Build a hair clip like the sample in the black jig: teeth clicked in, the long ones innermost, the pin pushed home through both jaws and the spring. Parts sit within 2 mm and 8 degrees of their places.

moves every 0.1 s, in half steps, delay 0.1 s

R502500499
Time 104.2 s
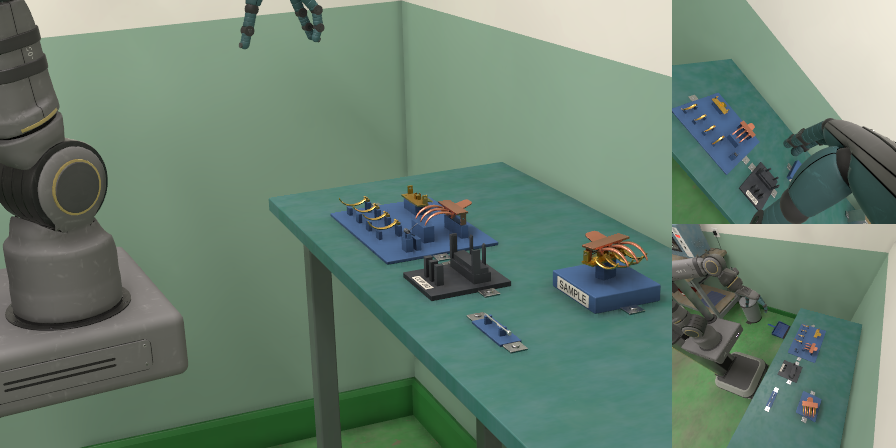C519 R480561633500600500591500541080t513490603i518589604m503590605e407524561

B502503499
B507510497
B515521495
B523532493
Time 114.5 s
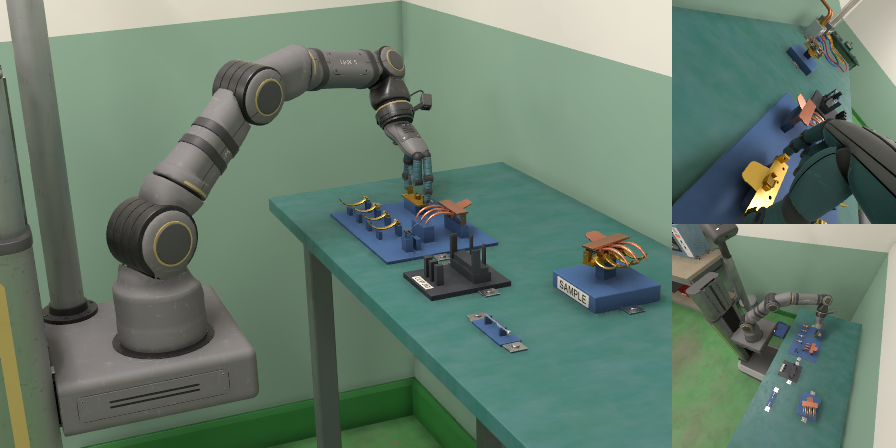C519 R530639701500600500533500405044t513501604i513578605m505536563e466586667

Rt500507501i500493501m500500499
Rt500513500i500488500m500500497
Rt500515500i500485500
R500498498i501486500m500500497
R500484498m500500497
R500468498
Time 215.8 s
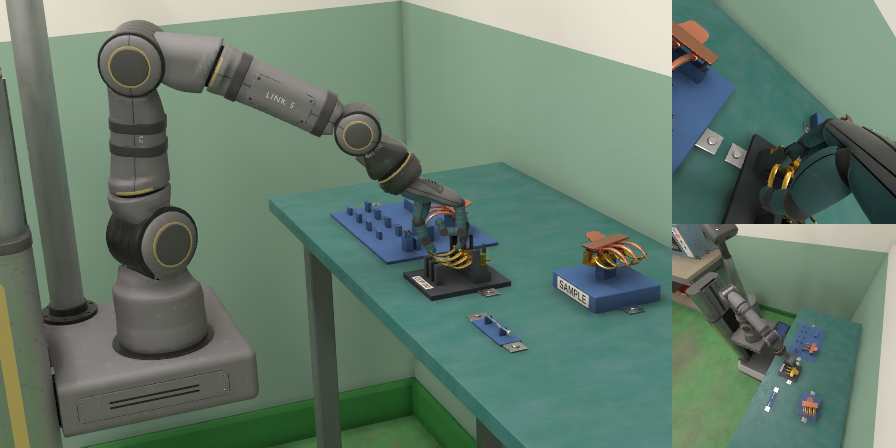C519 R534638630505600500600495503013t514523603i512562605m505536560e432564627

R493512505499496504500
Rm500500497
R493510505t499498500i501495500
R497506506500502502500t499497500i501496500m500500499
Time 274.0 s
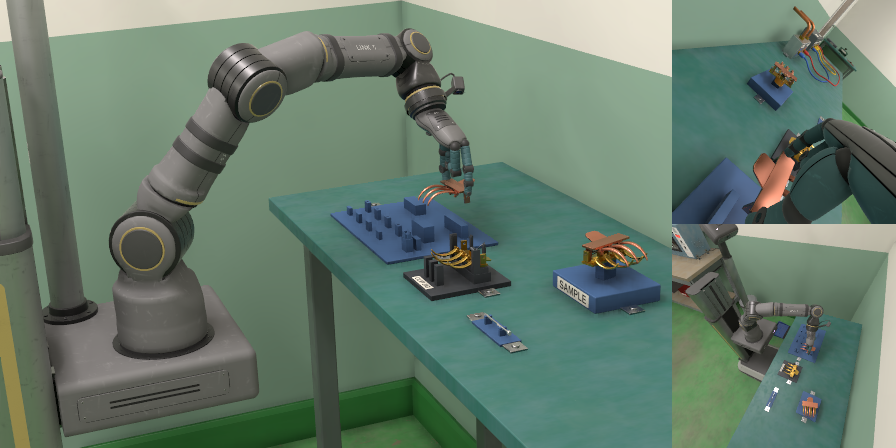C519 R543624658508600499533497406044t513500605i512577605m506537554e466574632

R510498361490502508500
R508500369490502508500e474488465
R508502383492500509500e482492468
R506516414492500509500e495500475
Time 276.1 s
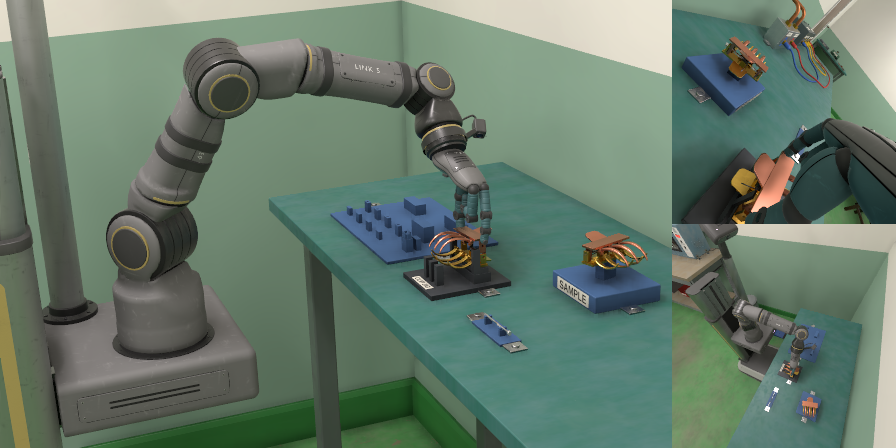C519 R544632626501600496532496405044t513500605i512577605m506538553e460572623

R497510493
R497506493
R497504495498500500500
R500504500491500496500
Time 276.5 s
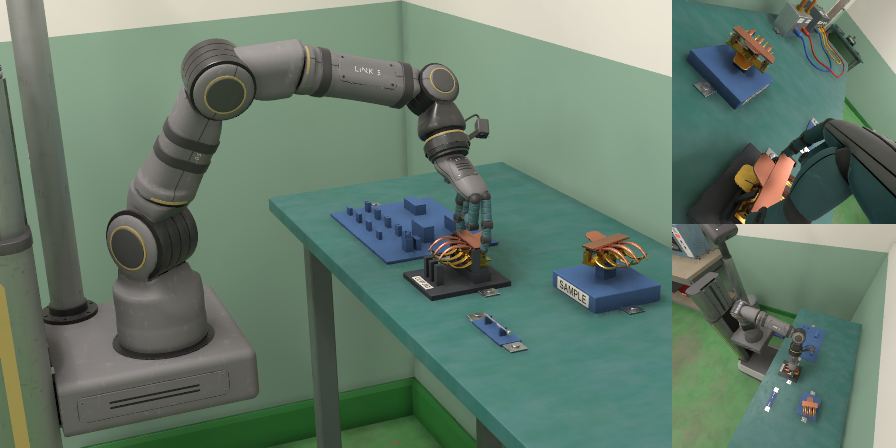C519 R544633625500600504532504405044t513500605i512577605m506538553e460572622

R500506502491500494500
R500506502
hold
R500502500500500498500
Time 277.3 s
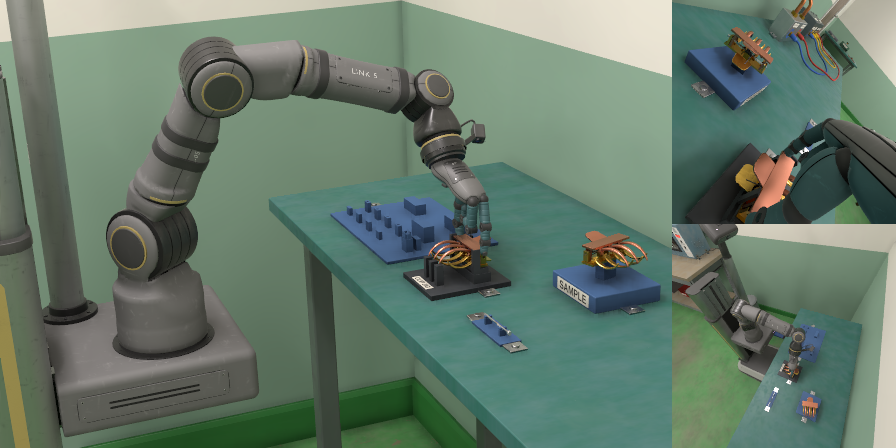C519 R543634625503600500532499405044t513500605i512577605m506538553e459571623

hold
Rt501523499i502477499
Rt500511501i501489501
Rt500499500i499500500
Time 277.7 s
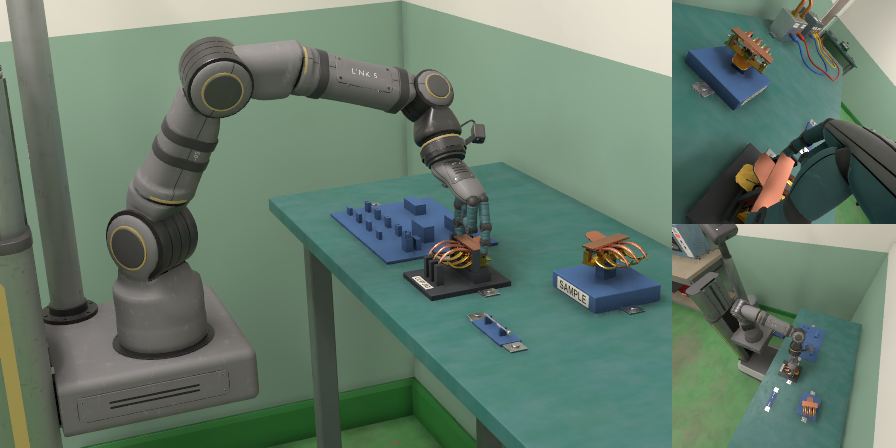C519 R543634625503600500532499405044t513500605i513577605m506538553e459571623

Ri499501500
Rt500499500i500501500
Rt500498500i500502500
Rt500497500i500503500
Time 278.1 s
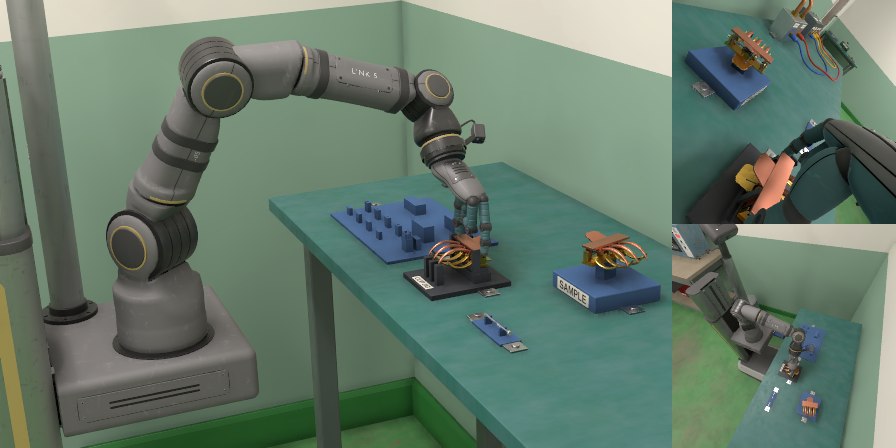C519 R543634625503600500532499405048t513498604i512579605m506538553e459571623

Rt500494499i500507499m500499504
Rt500496500m500498506
Rt500497500m500498506
Rm500500505
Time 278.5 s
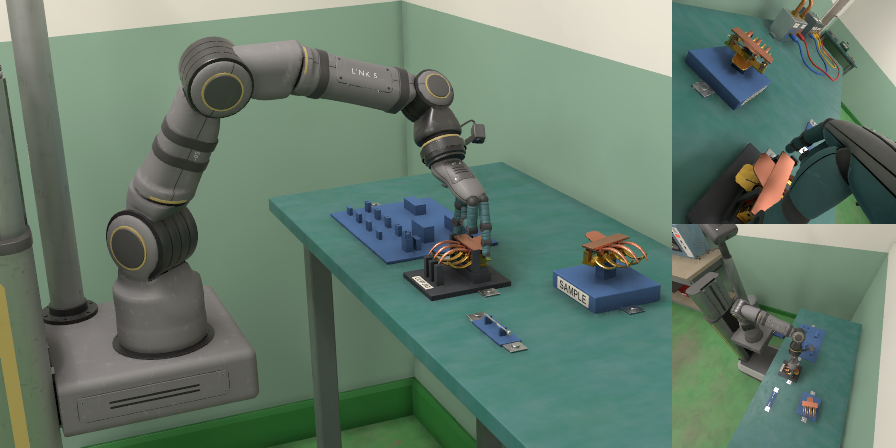C519 R543634625503600500532499405056t512492604i512586605m506536557e459571623

Rm500501504
hold
hold
hold
hold
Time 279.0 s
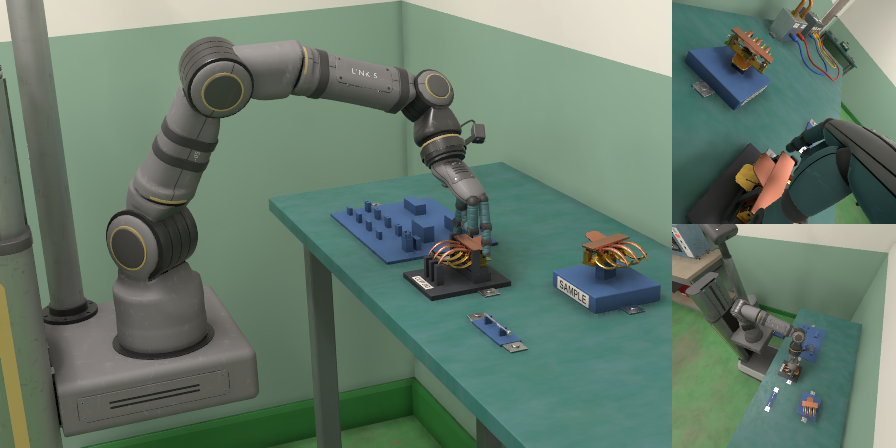C519 R543634625503600500532499405057t512492604i512586604m506537562e459571623

hold
R500496500
R500490500
R502478500
R502466498
R502468498
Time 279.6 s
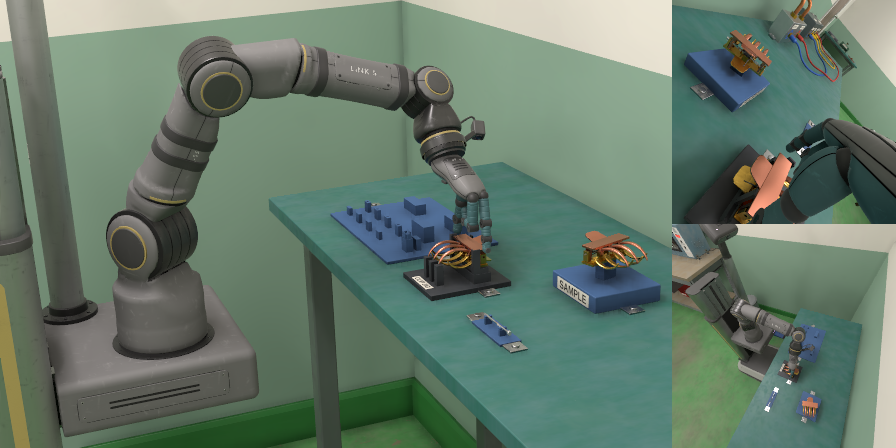C519 R543632625503600500532499405057t512492604i512586604m506537562e459571623

R500478500
hold
R500496500
hold
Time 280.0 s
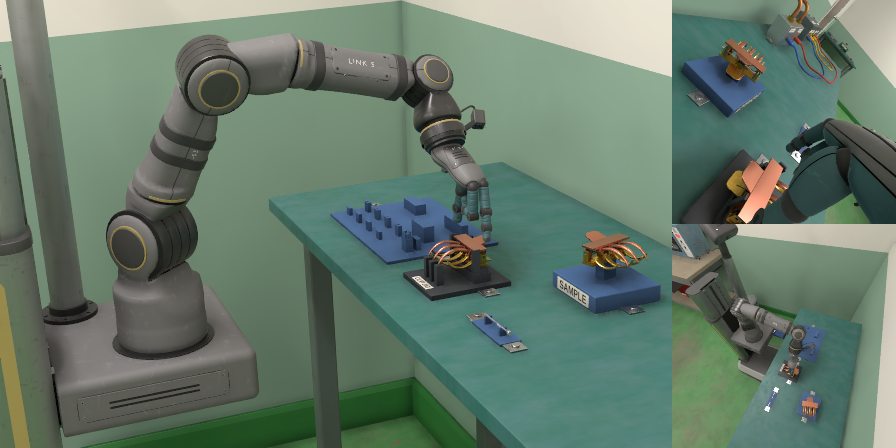C519 R543629625503600500532499405057t512492604i512586604m506537562e458571624

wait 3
Rt500499500i500501500
Rt500498499i500502499
Rt500498499
Ri501501500
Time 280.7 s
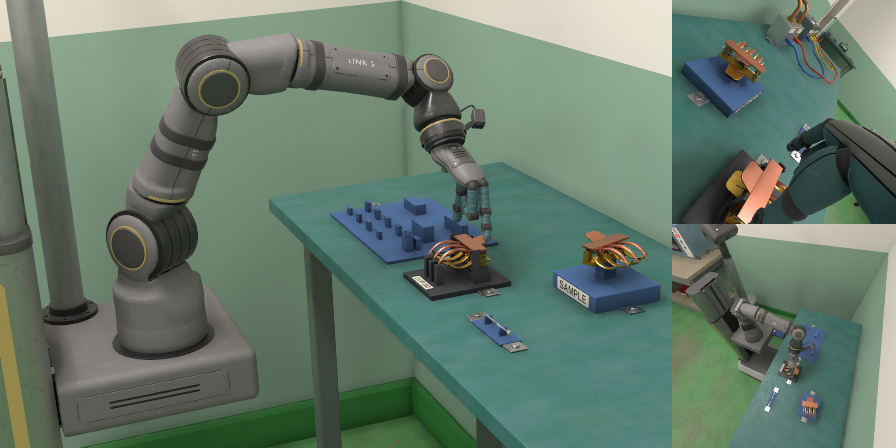C519 R543629625503600500532499405059t512490603i512587604m506537562e458571624

Rt500499500
hold
hold
R502500488502484500500t500505501i500497501
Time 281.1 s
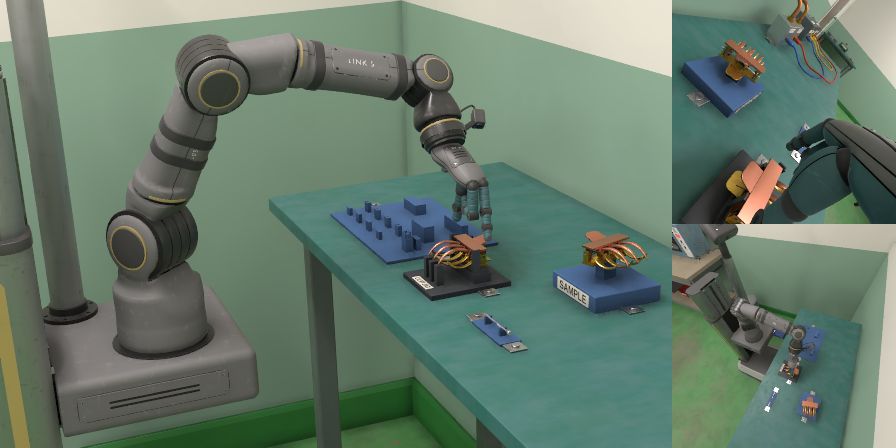C519 R543629625503600500532499405060t512490603i513589604m506537562e458571624

R502500476502468498500t500509500i499491500
R504500458504456499500t500511496i499489496
R504500446504452499500t500512489i500489490e449482490
R509502432504450499500t500511487i500489487
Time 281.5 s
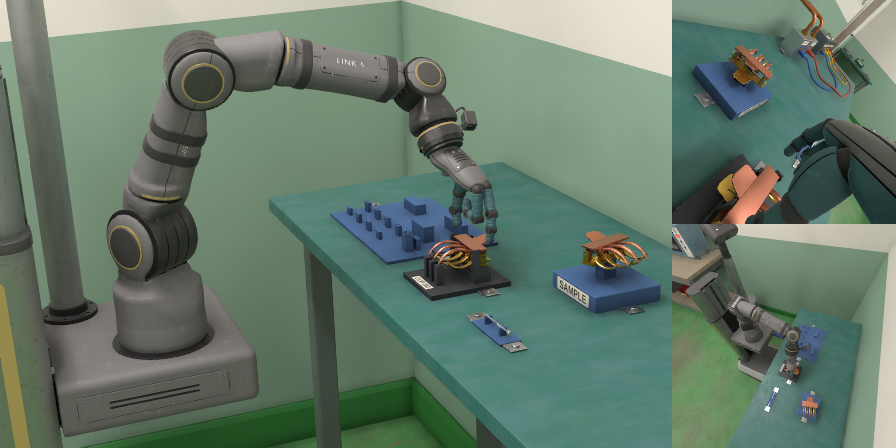C519 R544629621503600502548500412044t512500602i512577603m506537562e453569624

R509502420505450497500t501510490i501490491
R510502412507450497500t501511495i501490496
R509502408507450497500t501511498i501490499
R510502406504450499500t501511500i501488500
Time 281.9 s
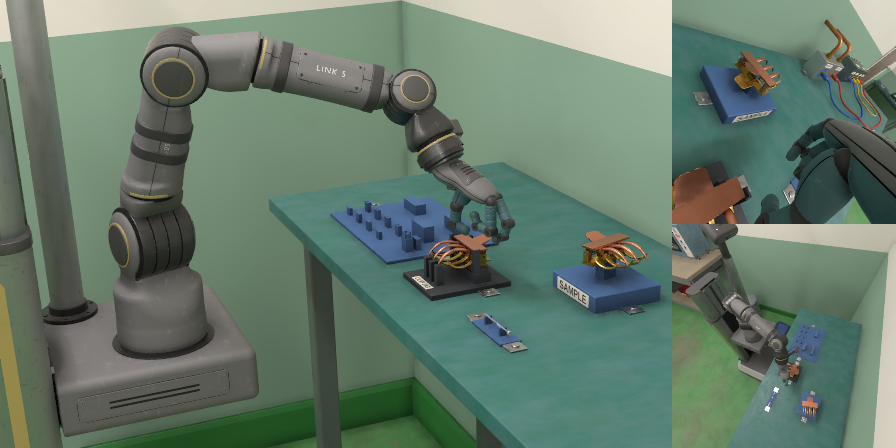C519 R545629609503600506571502429024t513514591i513564592m506537562e446567622

R511502407504450499500t501509500i501492500
R511500407505450497500i501495500e497524418
R512500405505450497500t500504500i500497500
R510500404505450497500t499498500i500498499
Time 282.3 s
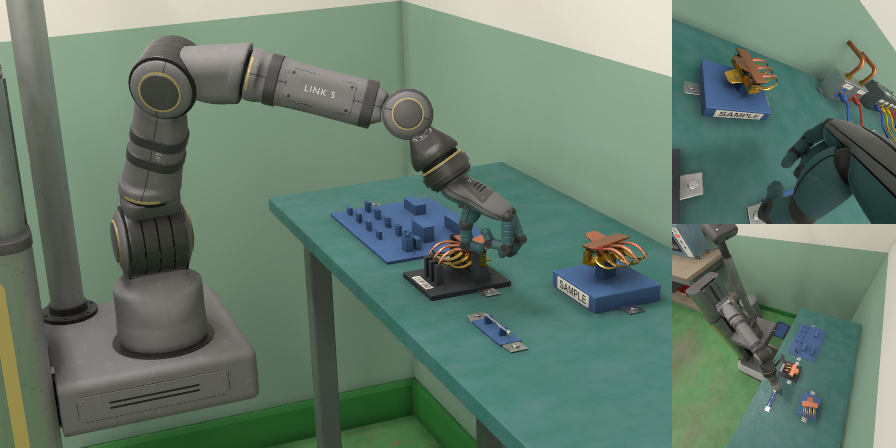C519 R546630593502600510588503452009t515524591i515555592m506537562e445568613

R510502406505450497500t500499498i501493497m500500499
R508512412505450497500t500500499i500499500m500500501
R509524420505448497500i500498500m499500500
R507542440504448499500t501507498i501495498m500500498
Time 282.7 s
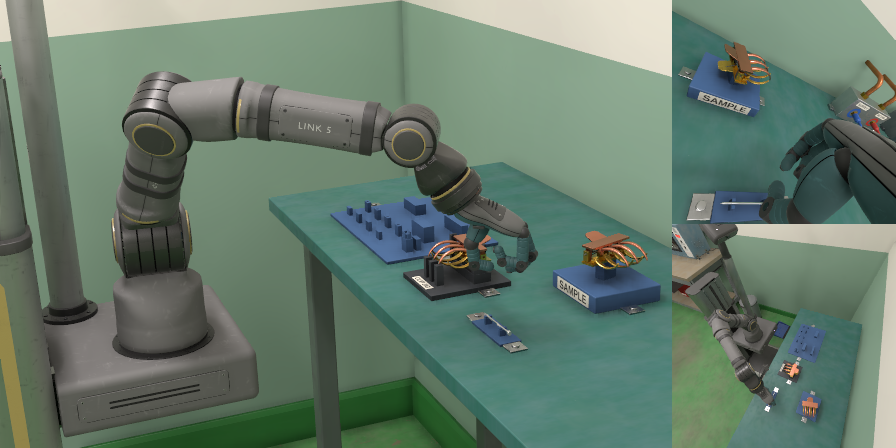C519 R547630578500599513598503479007t514524590i515551591m506537562e445577596

R505556464504450499500t501501500i500501500m500500501
R503560484504450499500t500501501m500500501
R503554496505450497500i499504502
R502542500505450497500
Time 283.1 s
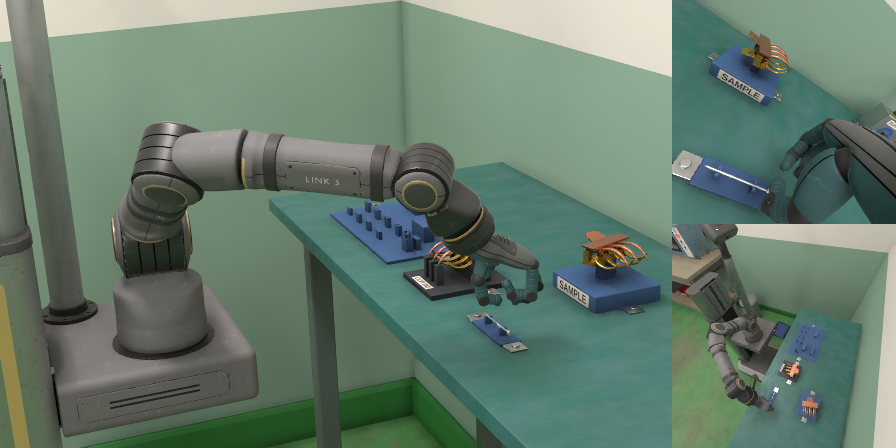C519 R548640572497599516599502511004t515527590i515551591m505537562e449592582

R502532500504452499500
R500518502502466498500
hold
R500502502
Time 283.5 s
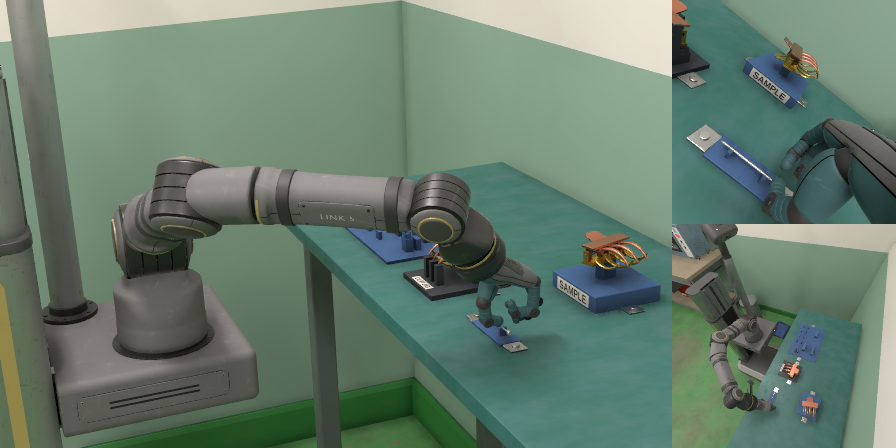C519 R548644572494598516595500532005t514527591i515552592m505537562e452599579

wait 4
R502498502
hold
hold
R502510500
R502518500e499512494
R502522500
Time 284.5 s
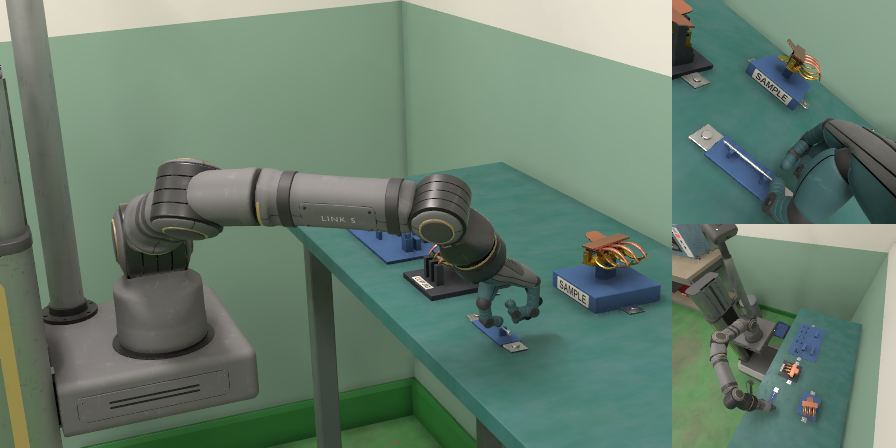C519 R548644572494599516594500533005t514527591i515552592m505537562e453600579

R502514500
R502508502
hold
R500502500
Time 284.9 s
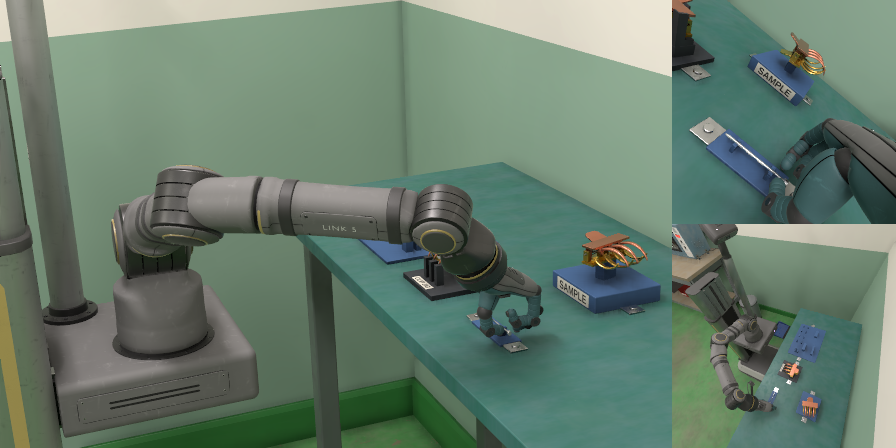C519 R548647572494598516594500533005t514527591i515552592m505537562e453601578

hold
R500500500t500504500i500497500
Rt500506500i500495500
hold
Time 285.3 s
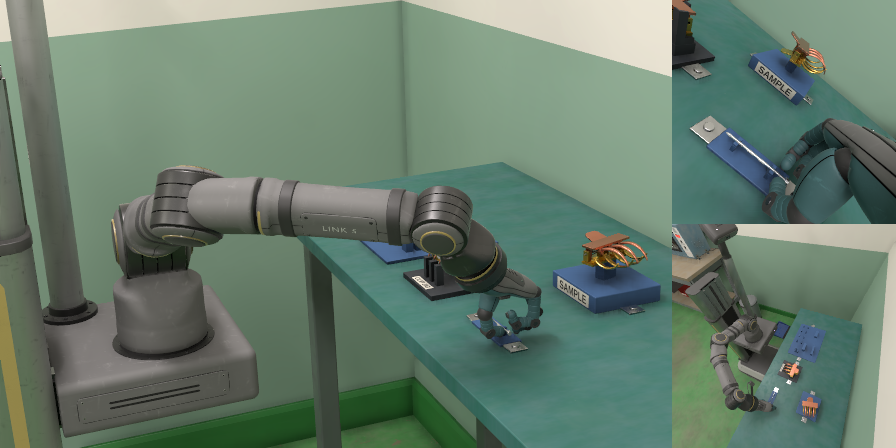C519 R548648572494598516594500533002t514529591i515551592m505537562e453601578

Ri501495500
Rt500498500i501495500
Rt500499499
R502498500t500501498i500499498m500500499
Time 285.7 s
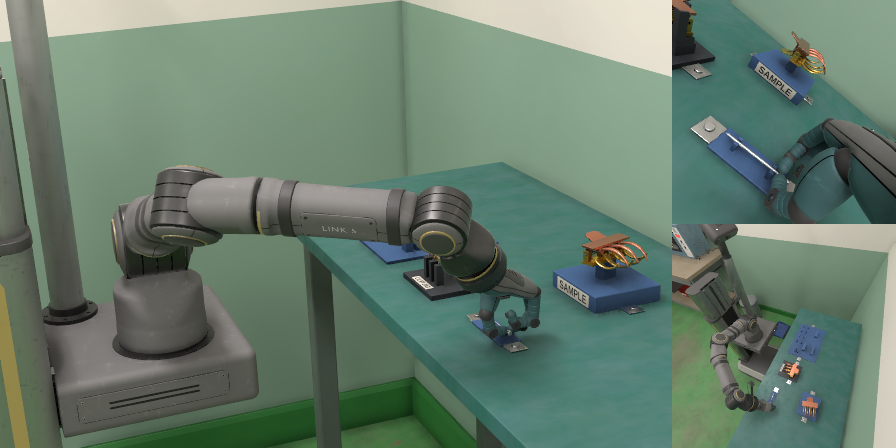C519 R548648572494599516594500533000t514531591i516545592m505537562e453601578

R500484502t501505498i501497498m500500497
R501470506
R505458529501500492500m500500497
R509456559505502485500t500503499i500498499m500500497
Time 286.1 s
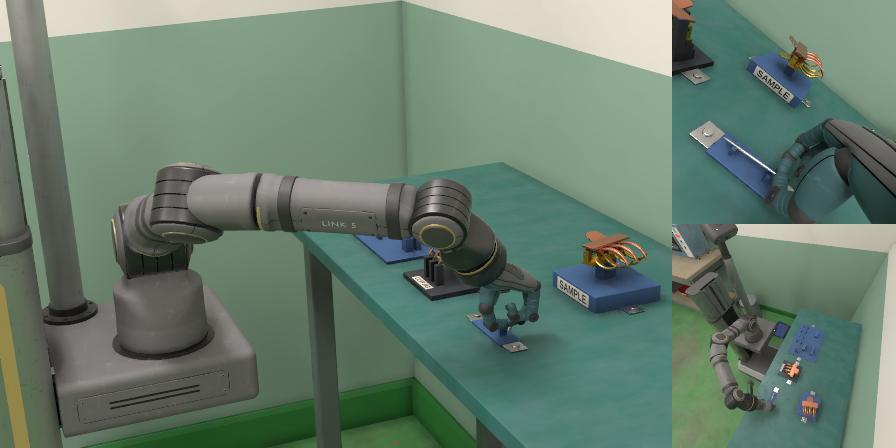C519 R548645572494599516595500533000t515533590i517543591m505537560e453601578

R514468590508502477500
R516480609509504475500m500500497
R516492611509504473500i500497498
R514496600509504473500e468490496
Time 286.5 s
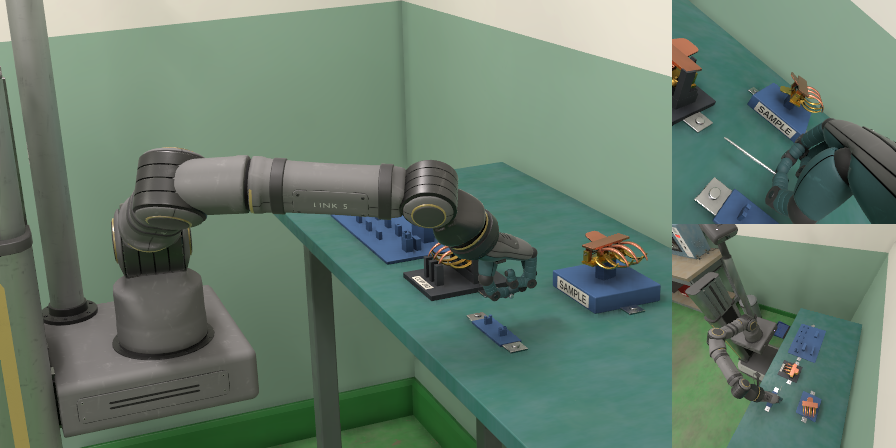C519 R551640587507598520594487531000t515533590i516544591m505537556e448596579

R510498579509502473500m500500498
R505498558509502475500
R504500533507502483500
R501500516
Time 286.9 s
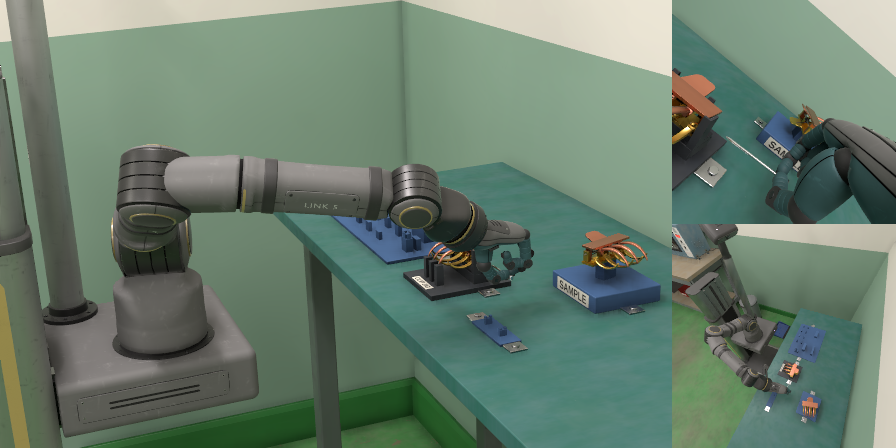C519 R553639600523594524591471528000t514533590i516544591m505537554e442595578

hold
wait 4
R502502500
hold
hold
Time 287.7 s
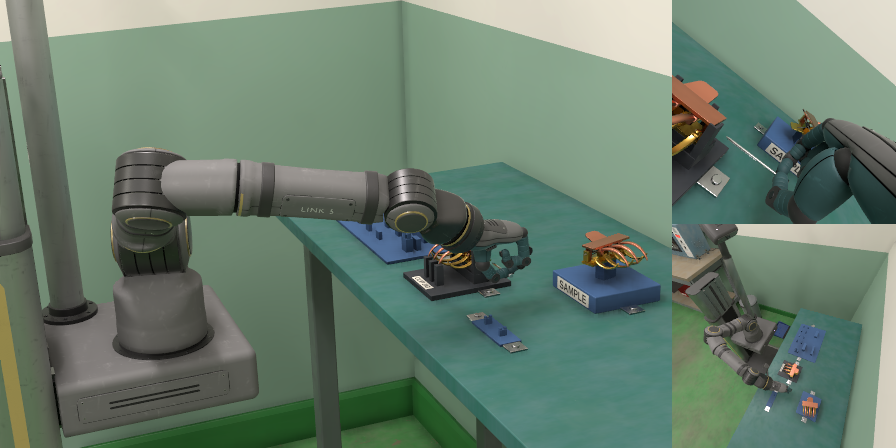C519 R553639601524594525591470528000t514533590i516544591m505537554e442595578

hold
R497500504508488501500
R495500507516478503500
R497500507518478503500
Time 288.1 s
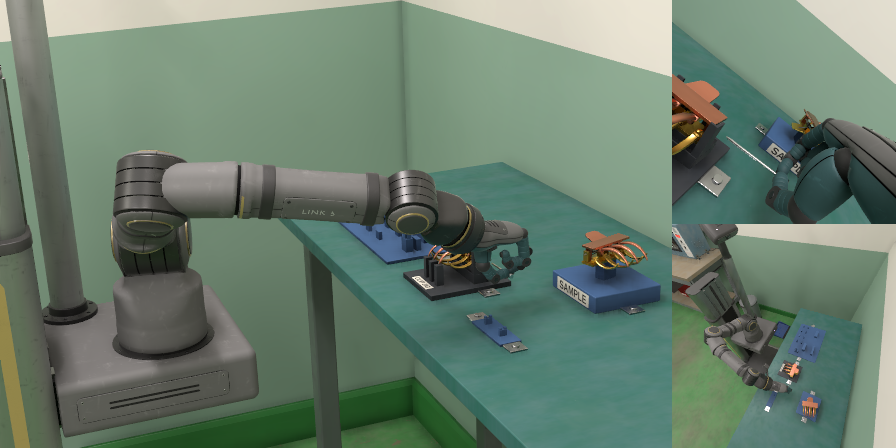C519 R553640601523593527590469530000t514533590i516544591m505537554e442596578

hold
R499500504
hold
hold
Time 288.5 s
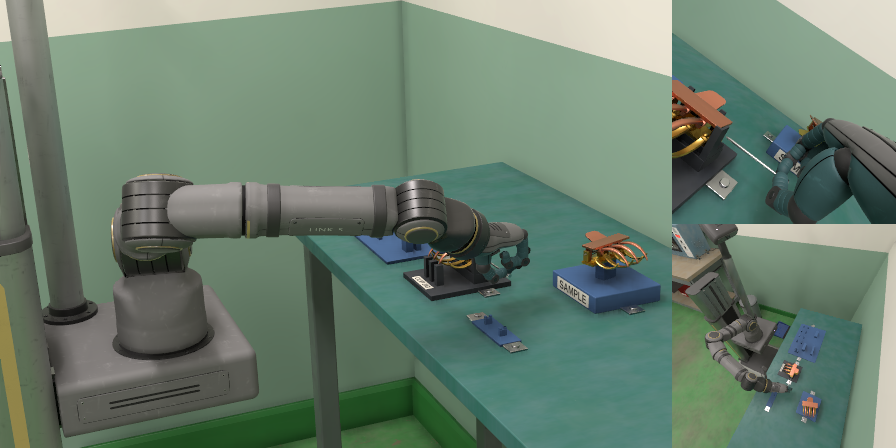C519 R553640602519592535588468535000t514533590i516544591m505537554e444602575

hold
R502498502500500502500
hold
R501498504500498502500
hold
R499500506
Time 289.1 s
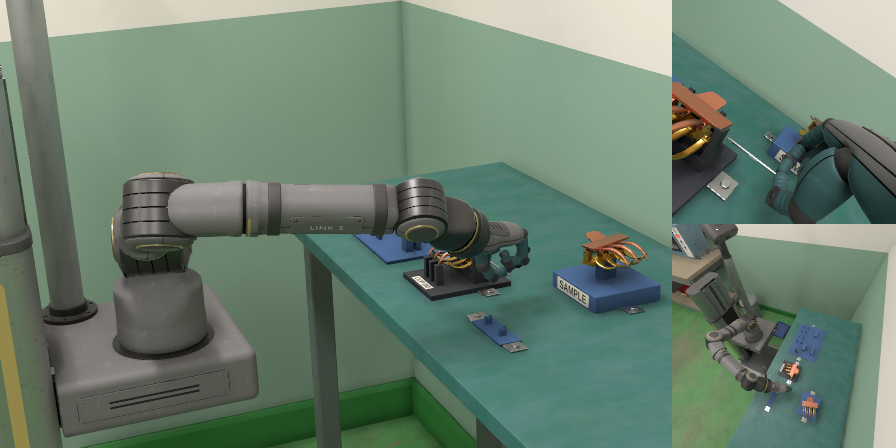C519 R553639602518592535588469535000t514533590i516544591m505537554e444602575

R499500506
R499500508
R498500510
R496500511
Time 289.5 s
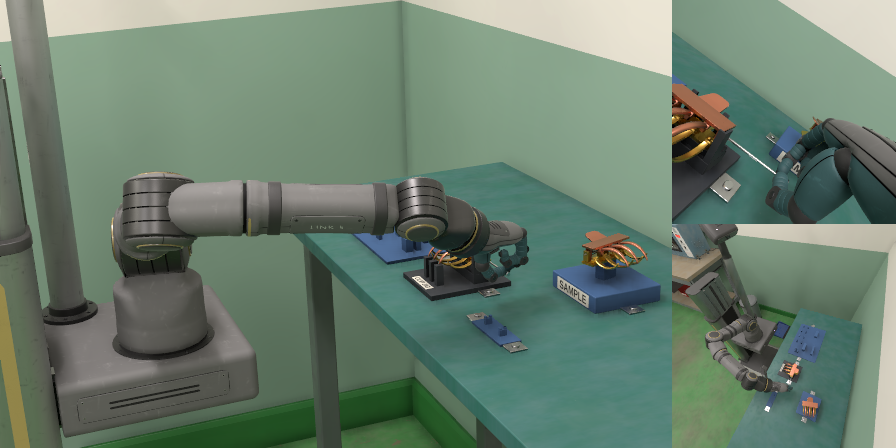C519 R552639603518592535588469536000t514533590i516544591m505537554e444602575

R495500513
hold
hold
hold
